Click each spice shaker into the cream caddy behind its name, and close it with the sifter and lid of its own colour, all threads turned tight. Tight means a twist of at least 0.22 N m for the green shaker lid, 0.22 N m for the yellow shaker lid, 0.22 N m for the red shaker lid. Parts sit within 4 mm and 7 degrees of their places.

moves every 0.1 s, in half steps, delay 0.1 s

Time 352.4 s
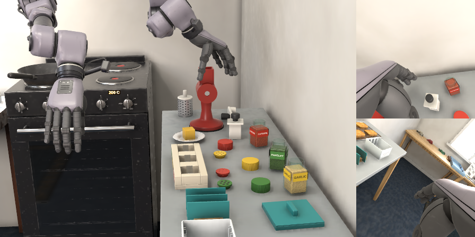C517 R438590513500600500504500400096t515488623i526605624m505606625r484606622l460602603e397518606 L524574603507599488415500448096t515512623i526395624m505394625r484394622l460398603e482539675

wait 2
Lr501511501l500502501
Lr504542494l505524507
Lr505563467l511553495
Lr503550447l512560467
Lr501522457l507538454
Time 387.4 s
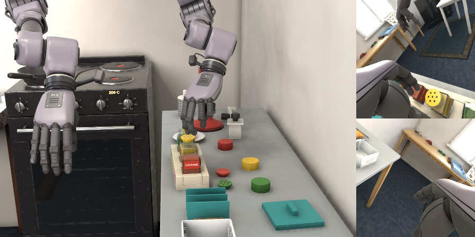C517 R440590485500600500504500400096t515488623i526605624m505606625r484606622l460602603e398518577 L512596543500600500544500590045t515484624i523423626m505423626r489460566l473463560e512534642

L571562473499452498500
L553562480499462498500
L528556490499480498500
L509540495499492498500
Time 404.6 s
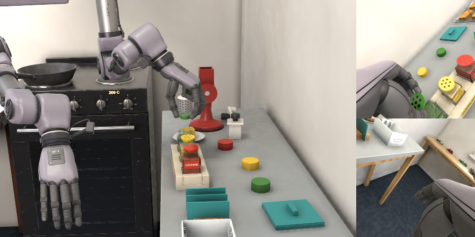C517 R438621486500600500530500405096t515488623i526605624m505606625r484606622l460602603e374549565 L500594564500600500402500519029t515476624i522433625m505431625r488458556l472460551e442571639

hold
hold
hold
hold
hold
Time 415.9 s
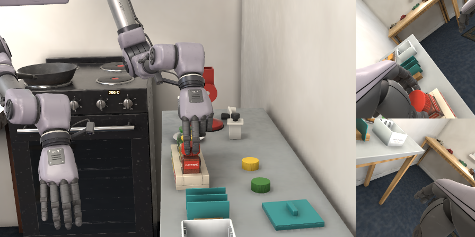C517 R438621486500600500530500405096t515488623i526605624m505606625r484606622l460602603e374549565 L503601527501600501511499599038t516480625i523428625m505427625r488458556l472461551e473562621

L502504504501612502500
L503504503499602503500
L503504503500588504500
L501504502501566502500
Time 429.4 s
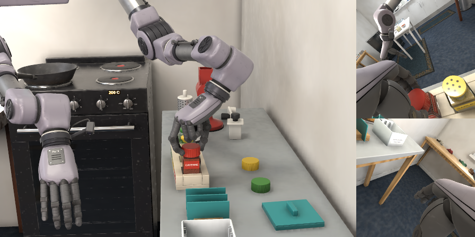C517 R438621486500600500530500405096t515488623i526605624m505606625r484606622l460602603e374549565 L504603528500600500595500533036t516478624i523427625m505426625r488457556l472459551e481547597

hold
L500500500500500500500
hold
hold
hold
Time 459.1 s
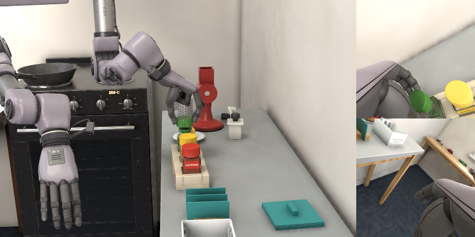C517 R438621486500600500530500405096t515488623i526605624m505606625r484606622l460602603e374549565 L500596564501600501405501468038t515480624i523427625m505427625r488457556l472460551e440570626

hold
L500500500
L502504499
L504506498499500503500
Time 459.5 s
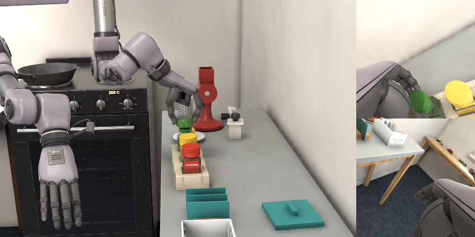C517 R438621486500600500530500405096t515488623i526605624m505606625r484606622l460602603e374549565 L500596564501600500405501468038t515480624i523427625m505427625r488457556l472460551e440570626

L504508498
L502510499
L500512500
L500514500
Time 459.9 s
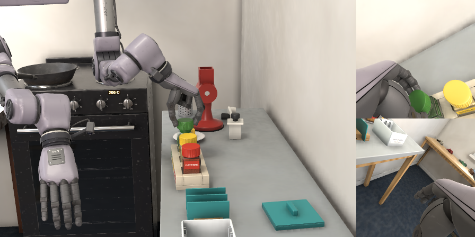C517 R438621486500600500530500405096t515488623i526605624m505606625r484606622l460602603e374549565 L500598564500600500405500468038t515480624i523427625m505427625r488457556l472460551e441570626

L500512500
L500512500
L500498500
L500492500
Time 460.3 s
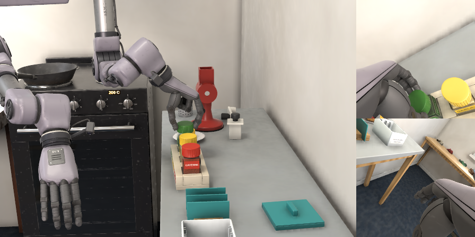C517 R438621486500600500530500405096t515488623i526605624m505606625r484606622l460602603e374549565 L500599564500600500405500468038t515481624i523428625m505427625r488457556l472460551e441571626

hold
hold
hold
hold
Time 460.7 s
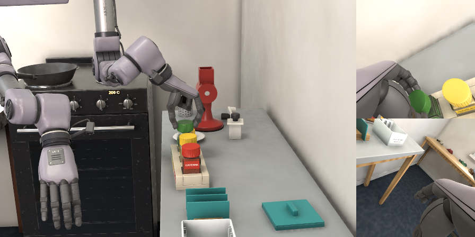C517 R438621486500600500530500405096t515488623i526605624m505606625r484606622l460602603e374549565 L500599564500600500405500468038t515481624i523428625m505427625r488457556l472460551e441571626

L500500500
L500498500500498500500
L501498502
L500502500
L500508500
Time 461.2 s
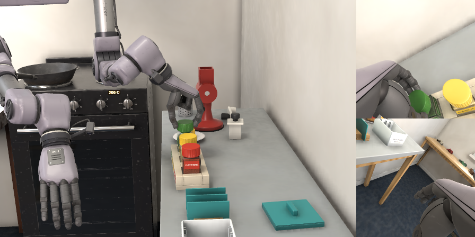C517 R438621486500600500530500405096t515488623i526605624m505606625r484606622l460602603e374549565 L501598564500600500406500467038t515481624i523428625m505427625r488457556l472460551e441571626

L500512500
L501512502
L500512500
L500508500
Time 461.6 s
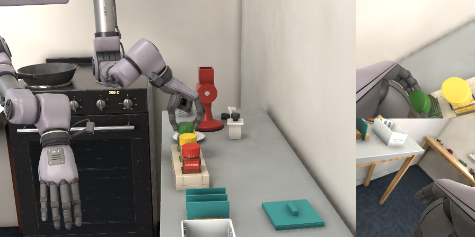C517 R438621486500600500530500405096t515488623i526605624m505606625r484606622l460602603e374549565 L501601564500600500406500467038t515481624i523428625m505427625r488457556l472460551e441571627

L500500500
hold
hold
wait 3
L497502499500516500500
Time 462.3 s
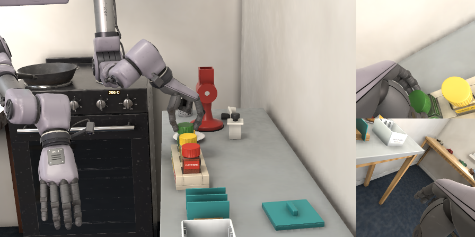C517 R438621486500600500530500405096t515488623i526605624m505606625r484606622l460602603e374549565 L501601564500600500406500467038t515481624i523428625m505427625r488457556l472460551e441571627

L497506499500536500500
L496506500500556500500
L496506500498570501500
L496506500498590501500
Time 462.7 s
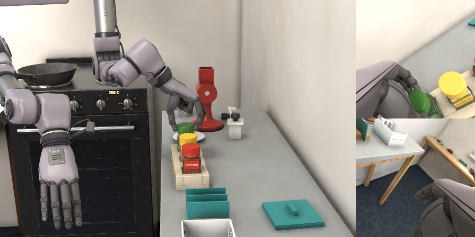C517 R438621486500600500530500405096t515488623i526605624m505606625r484606622l460602603e374549565 L500601564500600500400500495038t515480624i523428625m505427625r488457556l472460551e440571636

L496506502500608500500
L496506502500616500500
L496504502499618503500
L498504501499618503500
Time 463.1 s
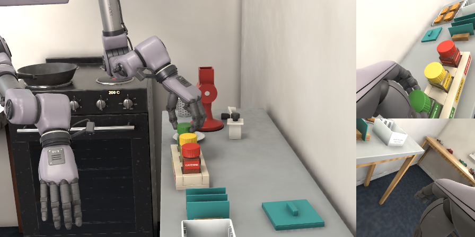C517 R438621486500600500530500405096t515488623i526605624m505606625r484606622l460602603e374549565 L500601564501600500423500564038t515481624i523428625m505427625r488457556l472460551e454568657

L499506503498618501500
L497506503498618501500
L499504503501618502500
L499506503502614504500
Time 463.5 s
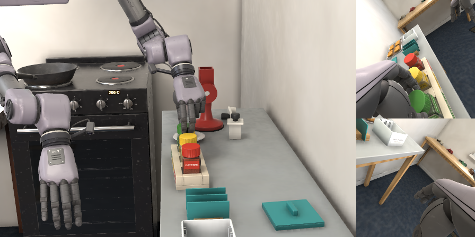C517 R438621486500600500530500405096t515488623i526605624m505606625r484606622l460602603e374549565 L500601565501600500497500600038t515481624i523428625m505427625r488457556l472460551e484552667

L502506504499614503500
L502504504499616503500
L501504502501612502500t499488498m500504499
L500504500501600502500
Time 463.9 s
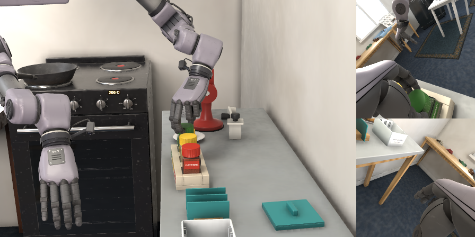C517 R438621486500600500530500405096t515488623i526605624m505606625r484606622l460602603e374549565 L500601565501600500570499571038t516481624i523428625m505427625r488457556l472460551e495548655

L500504500501586502500
L500504500501568502500
L500502500501548502500t499492499i500504499m500504499
L500502500501528502500t500497500i500501500m500501500
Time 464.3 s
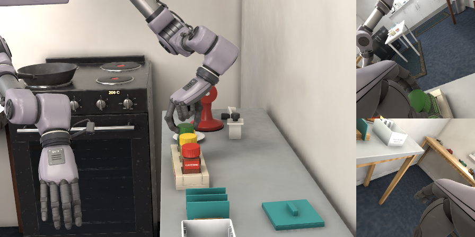C517 R438621486500600500530500405096t515488623i526605624m505606625r484606622l460602603e374549565 L500602565500600499597500523038t515481624i523428625m505427625r488457556l472460551e492553640

Lt500501500i500499500m500499500
L499504498502500499500
L499502498502490499500t500501500i500499500m500499500
L499500498500472500500i500499500m500499500
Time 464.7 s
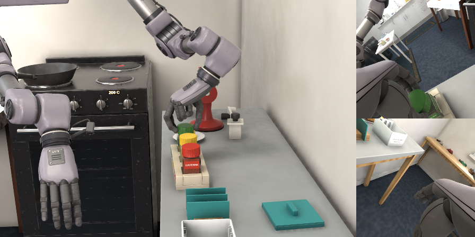C517 R438621486500600500530500405096t515488623i526605624m505606625r484606622l460602603e374549565 L500602565500600500599500516041t516483624i523426625m505426625r488457556l472460551e491553639

L500500500500450500500t500503500i500497500m500497500
L499500503500422500500t500506500i501494500m500494500r500501503l500501502
L498500501500398500500t500505500i501494500r500501505l500501504
L498498501500386500500t500502500m500496500r500501505l500501504
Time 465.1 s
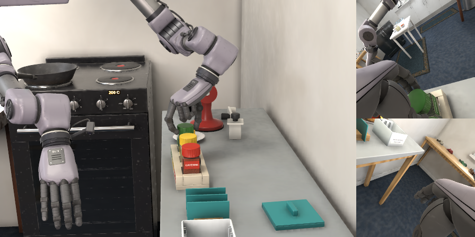C517 R438621486500600500530500405096t515488623i526605624m505606625r484606622l460602603e374549565 L500602565501600501583499556050t515487624i523422625m505421625r488458557l472460552e495548654

L497498499498386501500r500501506l500501505
L497498497497386499500r500501505l500501504
L497498497497384499500r500501504l500501504
L497498497497384499500
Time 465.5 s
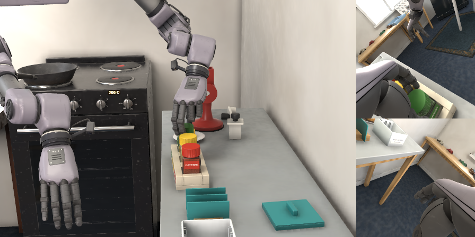C517 R438621486500600500530500405096t515488623i526605624m505606625r484606622l460602603e374549565 L500601565500600501516499599053t515488624i524419625m505419625r489459564l473462558e485552667

L500500496499384498500
L500500496499386498500r500500501
L501500497501384497500
L500500500501382497500
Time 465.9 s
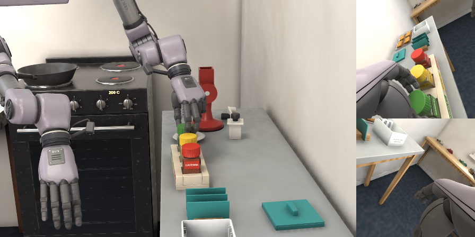C517 R438621486500600500530500405096t515488623i526605624m505606625r484606622l460602603e374549565 L500601564499600499439500579053t515488624i524419625m505419625r489460566l473462560e455567657

L499500498502384499500t500498500i500502500m500501500
L501500497502382499500t500495500i500505500m500504500
L501500497504388498500t500495500
L501498497504410498500t500495500i500505500m500504500
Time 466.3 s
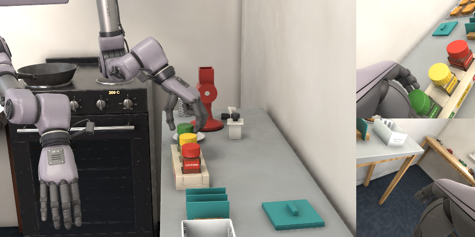C517 R438621486500600500530500405096t515488623i526605624m505606625r484606622l460602603e374549565 L500601564499600499400499509048t515485624i523422625m505421625r489460566l473462560e440571636

L500498500502430499500t500496500i500504500m500504500
L500500500502460499500i500504500m500504500
Lt499497500i500499500m500499500
Lt499497500i500499500
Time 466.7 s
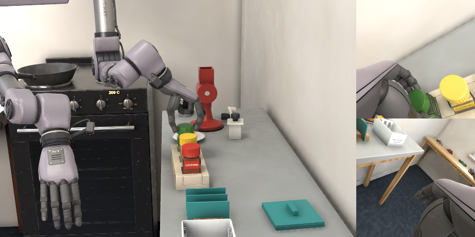C517 R438621486500600500530500405096t515488623i526605624m505606625r484606622l460602603e374549565 L500601564500600499405500468040t515481624i523426625m505424625r489460566l473462560e440571627

Lt500499500i500501500m500501500
L500500500500502500500t500496500i500505500m500504500r500500499l500500499
L499502503500516500500t501492499i499507499m500507499r500500497l500500497
L499506503500532500500t501490498i499507499
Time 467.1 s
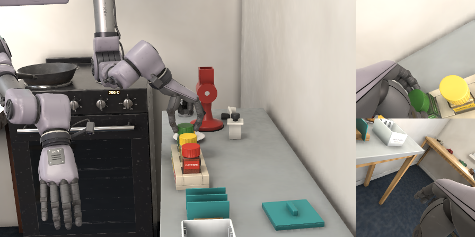C517 R438621486500600500530500405096t515488623i526605624m505606625r484606622l460602603e374549565 L500601564500600500405500469039t515479624i523426625m505424625r489460566l473462559e440571628

L499506503500552500500t501489498i499508499m500507499r500500497
L496504502500570500500t500489498m500506499r500500497l500500498
L497504503500590500500i499506499l500500498
L497506503500606500500r500500497l500500498
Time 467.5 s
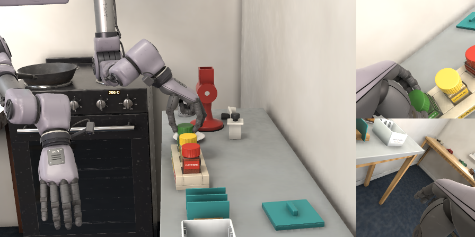C517 R438621486500600500530500405096t515488623i526605624m505606625r484606622l460602603e374549565 L500602564500600500400500509038t516479624i523428625m505425625r489460562l473462556e441571640

L498504505500616500500l500500498
L498504505498614501500t499488498r500499497l500499498
L500504504498618501500
L500504504501618502500r500499498l500499498
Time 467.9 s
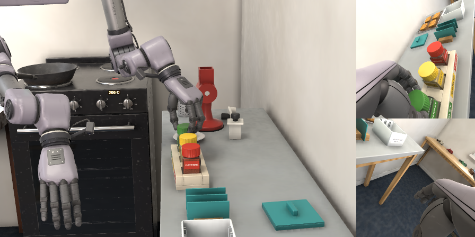C517 R438621486500600500530500405096t515488623i526605624m505606625r484606622l460602603e374549565 L500602564500600500438500578037t516479624i523428625m505426625r488459558l473462553e461565661

L502504504501618502500
L502504504499616503500r500499498l500499498
L502504504499614503500
L503504503499616503500
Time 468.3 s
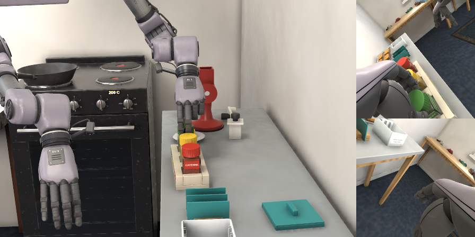C517 R438621486500600500530500405096t515488623i526605624m505606625r484606622l460602603e374549565 L499602565501600501516499599037t516480624i523428625m505426625r488458556l472460551e489549666

L503504501499616503500
L504504500499612503500
L502504499499602503500
L501504497501584502500
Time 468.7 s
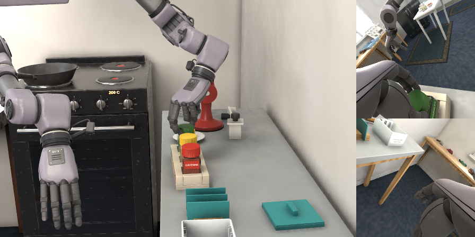C517 R438621486500600500530500405096t515488623i526605624m505606625r484606622l460602603e374549565 L500602565501600500582500557037t516479624i523428625m505426625r488458556l472460551e495549650

L502504499501564502500
L499504498501546502500t499491498i500504499m500504499
L500504500500528500500t500497500i500501500m500501500
Lt500501500i500499500m500499500
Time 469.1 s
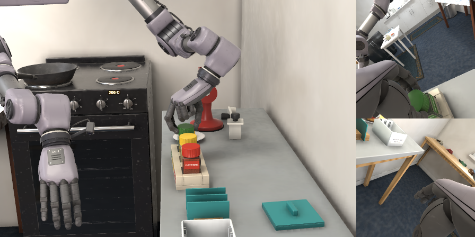C517 R438621486500600500530500405096t515488623i526605624m505606625r484606622l460602603e374549565 L500602565500600499598500518038t515480624i523428625m505426625r488458556l472460551e491553639

L500504500502498499500
L498504501502490499500t500501500i500499500m500499500
L497502499500472500500i500499500m500499500
L499500498500450500500t500503500i500497500m500497500
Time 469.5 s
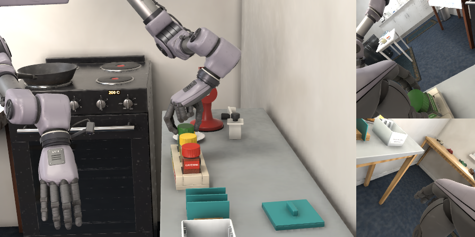C517 R438621486500600500530500405096t515488623i526605624m505606625r484606622l460602603e374549565 L500603565500600500598500521041t516482624i523426625m505424625r488458556l472460551e492553641

L501498502500422500500t500507500i501492500m500494500r500501503l500501502
L498498501500400500500m500495500r500501505l501502505
L498500501498388501500t500504500i500496500r500500506l501502506
L497500497498386501500t500501500r500501506l500501505
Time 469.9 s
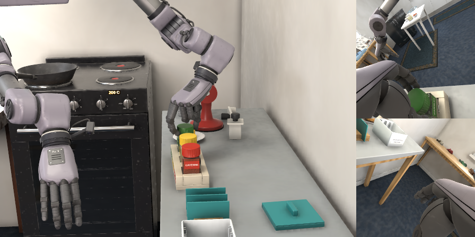C517 R438621486500600500530500405096t515488623i526605624m505606625r484606622l460602603e374549565 L500602565501600501570499572054t515488624i524419625m505419625r488459559l473462554e495547659

L497498497498384501500r500501505l500500504
L496496495497384499500
L498498496497386497500
L499498494499386498500r500500501
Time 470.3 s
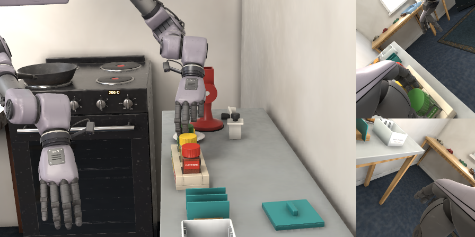C517 R438621486500600500530500405096t515488623i526605624m505606625r484606622l460602603e374549565 L500602565499600501495499600054t515488624i524419625m505419625r489460565l473462559e477556668

L500500496499386498500
L501500497501382497500
L499502498502382499500
L499500498502384499500t500498500i500502500m500502500
